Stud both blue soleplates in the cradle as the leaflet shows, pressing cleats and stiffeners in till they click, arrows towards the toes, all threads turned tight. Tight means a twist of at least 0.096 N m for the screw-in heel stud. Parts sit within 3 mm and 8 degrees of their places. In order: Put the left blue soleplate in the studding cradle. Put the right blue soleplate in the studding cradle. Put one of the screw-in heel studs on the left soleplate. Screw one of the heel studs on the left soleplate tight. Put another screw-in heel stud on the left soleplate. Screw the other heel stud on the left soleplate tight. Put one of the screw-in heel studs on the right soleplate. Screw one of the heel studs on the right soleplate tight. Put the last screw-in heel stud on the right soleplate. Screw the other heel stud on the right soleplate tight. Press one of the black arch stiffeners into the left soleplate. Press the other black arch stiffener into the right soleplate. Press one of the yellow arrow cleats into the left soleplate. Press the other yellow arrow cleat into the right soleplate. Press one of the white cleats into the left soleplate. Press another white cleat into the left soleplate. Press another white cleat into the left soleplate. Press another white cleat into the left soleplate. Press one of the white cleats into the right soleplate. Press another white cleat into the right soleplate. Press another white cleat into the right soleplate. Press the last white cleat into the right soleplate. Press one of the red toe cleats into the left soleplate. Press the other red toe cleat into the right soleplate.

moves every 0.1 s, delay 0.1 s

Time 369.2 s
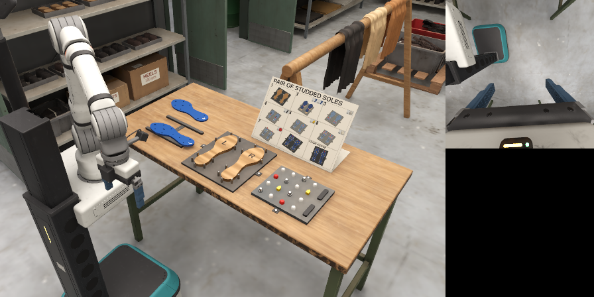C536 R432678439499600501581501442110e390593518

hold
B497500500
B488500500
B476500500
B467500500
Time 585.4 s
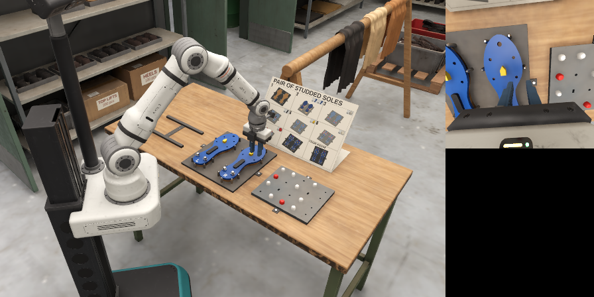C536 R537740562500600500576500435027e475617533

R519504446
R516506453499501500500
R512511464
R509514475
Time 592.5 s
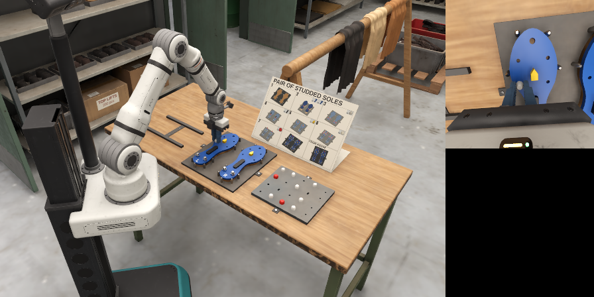C536 R494749604500600500575500434015e457618560

R500510500500500500500
hold
hold
R500505500
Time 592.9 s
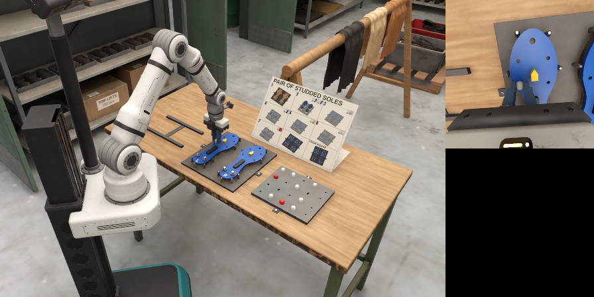C536 R494750604500600500575500434016e457618560

R500501500500500501510
R499500500500500500507
R499500500500500500500
hold
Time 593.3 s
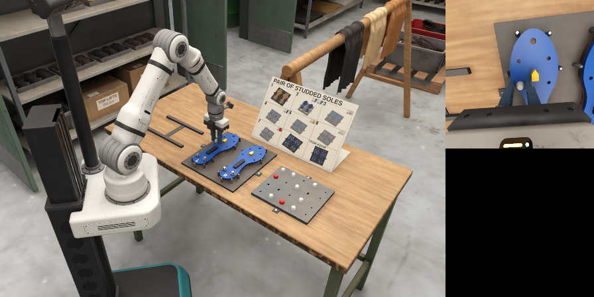C536 R494750604500600500575500434022e456618560

R501499499
R501492499
R503484498500500500505
R509477494
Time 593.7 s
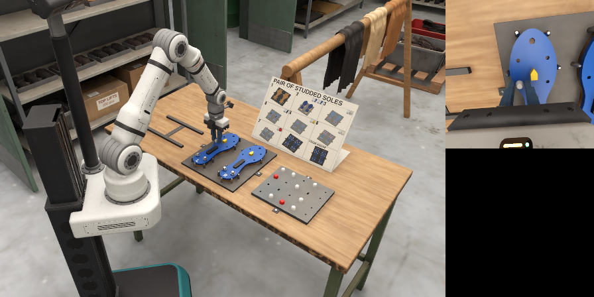C536 R494747604500600500575500434022e456616558

R519475488
R534482478
R546491470
R552499466
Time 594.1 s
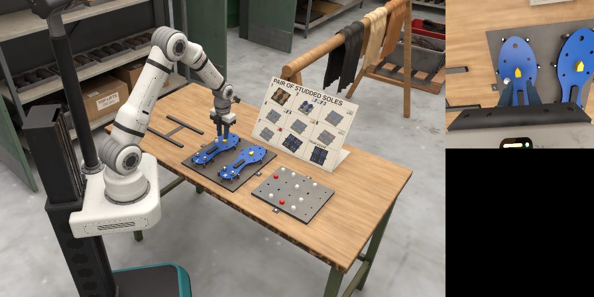C536 R503740598500600500575500434027e457613553

R553501465
R554501465
R554501465
R555502465
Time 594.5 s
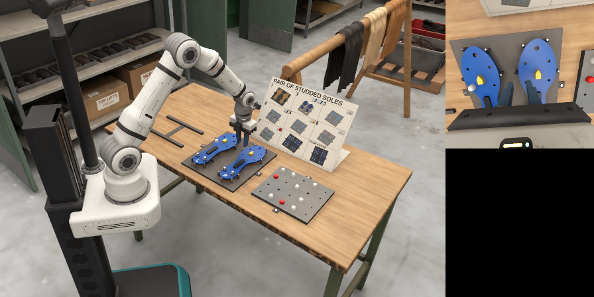C536 R527740582499600501575501434027e470618544

R554502465
R554501465
R553501465499500499500
R549503468
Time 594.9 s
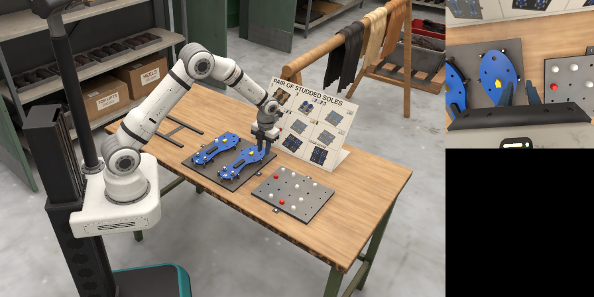C536 R549741567499600500575501434027e482624538

R543505472
R532509479
R522512485
R511512493
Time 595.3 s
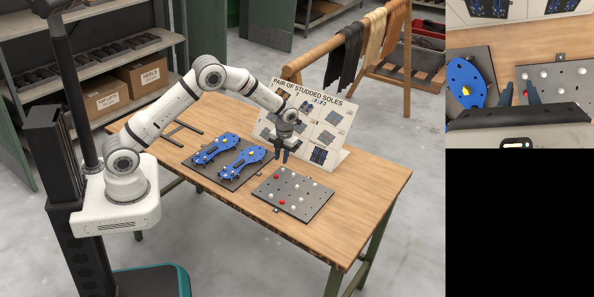C536 R562744558499600500575500434027e488631534

R505509498
R501505500
hold
hold
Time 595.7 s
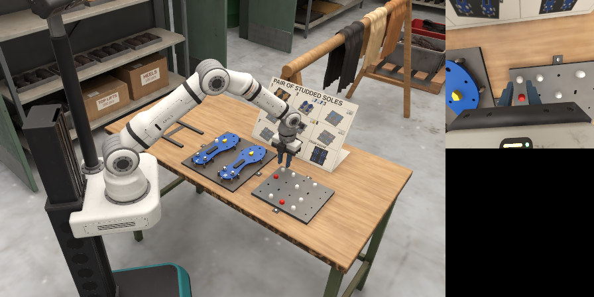C536 R564747557500600500575500434027e491634534

hold
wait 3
R499506500
R499512500
R500516500
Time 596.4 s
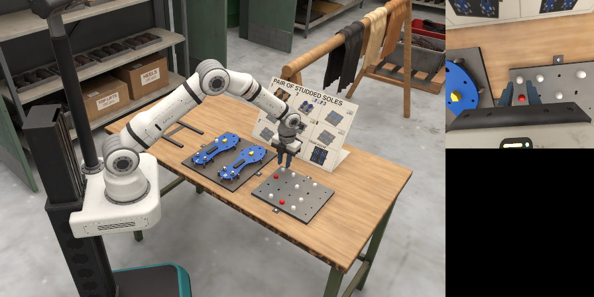C536 R564749557500600500575500434027e492635534

R501514500
R500511500
R499508500
hold
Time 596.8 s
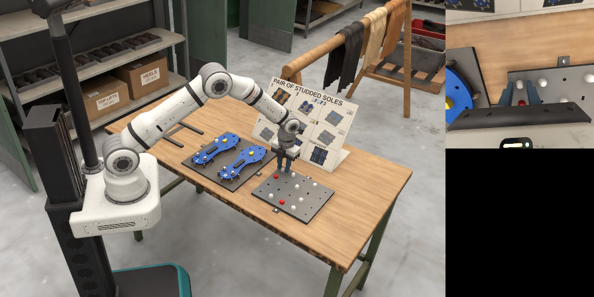C536 R564754557500600500575500434027e493637534

R500501500
R500500500500500500473
hold
hold
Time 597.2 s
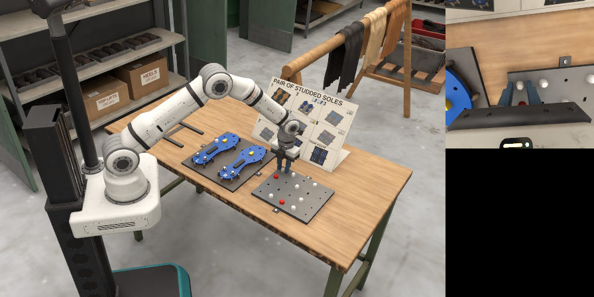C536 R564755557500600500575500434027e494638534

hold
hold
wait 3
R500495500
R500489500
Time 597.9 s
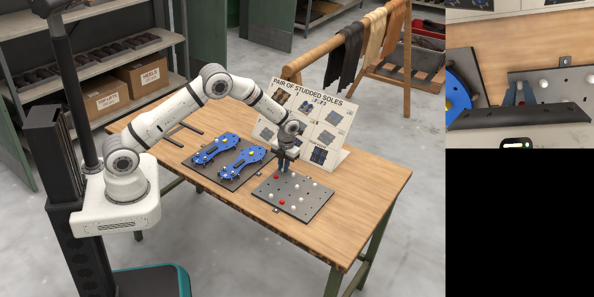C536 R564755557500600500575500434015e494638534

R499480500
R496473501
R486467508
R473466516
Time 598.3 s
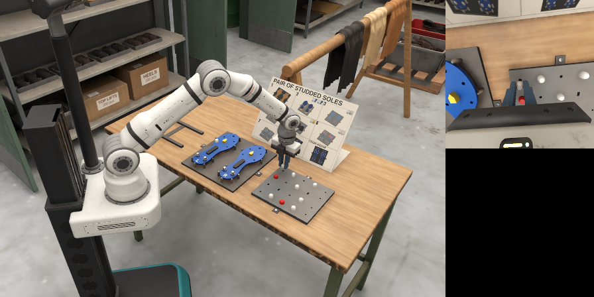C536 R563748557500600500575500434015e491634534

R457475527
R445487533
R439495537
R439497537
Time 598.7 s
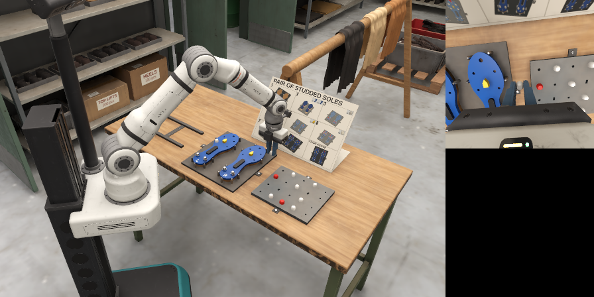C536 R545738569501600500575499434015e476620539

R439497537
R440497537
R444497534
R450499530
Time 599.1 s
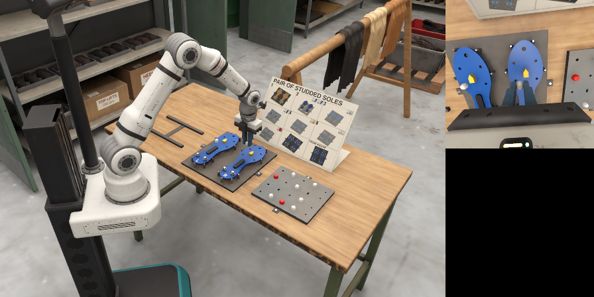C536 R521736584501600499575499434015e464614545

R460502524501500501500
R470505518
R483507510
R493507504
